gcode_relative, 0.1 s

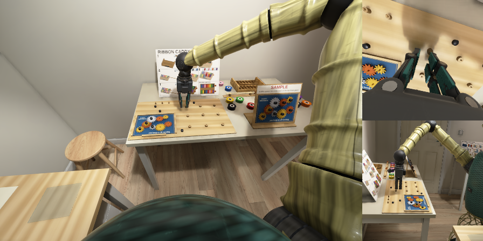R 719 -145 854, -1 0 -100, -13 -99 0, 23. Camera 130 -16 1300, 70 -13 -70, -19 -98 0

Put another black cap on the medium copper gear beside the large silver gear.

G91 G1 X10.8 Y-17.5 Z-0.4
